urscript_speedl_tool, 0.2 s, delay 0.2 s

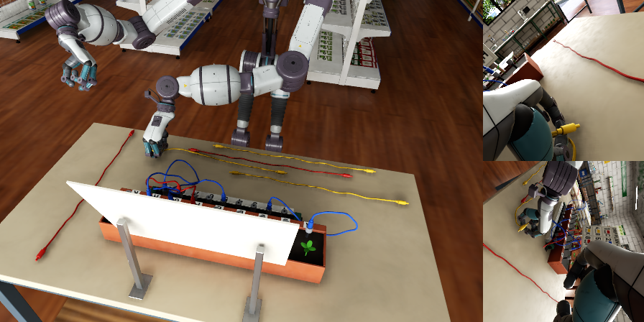R -542 609 1030, -29 77 -57, 89 0 -45, 11, tips 24 36 133, 26 81 135, 9 54 93. L -273 849 978, 9 100 -4, 33 1 94, 0, tips 23 -47 135, 29 -64 136, 9 -55 79. Base. Camera 861, 3 66 75, 100 -4 0

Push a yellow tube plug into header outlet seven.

speedl(in_tool([0.000, 0.000, 0.000, 0.00, 0.00, 0.00]), a=5) # right
rq_move(231) # right
set_thumb([0.000, 0.000, 0.000]) # right
set_index([0.000, 0.000, 0.000]) # right
set_middle([0.000, 0.000, 0.000]) # right
speedl(in_tool([0.000, 0.000, 0.000, 0.00, 0.00, 0.00]), a=5) # left
rq_move(255) # left
set_thumb([0.000, 0.000, 0.000]) # left
set_index([0.000, 0.000, 0.000]) # left
set_middle([0.000, 0.000, 0.000]) # left
set_base([0.000, 0.000, 0.00])
